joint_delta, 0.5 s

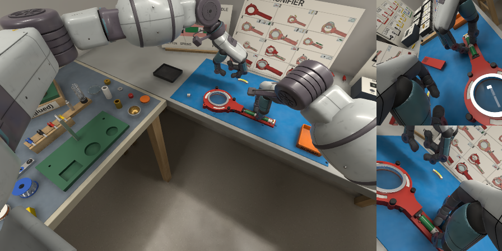R joints 81 32 -60 116 34 -88 52, 689 -4 26, -1 -1 -100, 97 25 -1, 12, tips 21 44 152, 30 77 155, 6 75 154. L joints 106 47 -81 91 100 -57 -43, 794 158 60, 11 3 -99, -22 98 0, 8, tips 24 -38 133, 26 -78 135, 9 -54 93. Torso joints 421. Base. Camera 204 34 502, 53 27 -80, 46 -89 0

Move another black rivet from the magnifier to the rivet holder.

R491501492494487514499497t500501501i500495499m500500500 L484568486594432561562501t500500500i500500500m500500500 B500500500
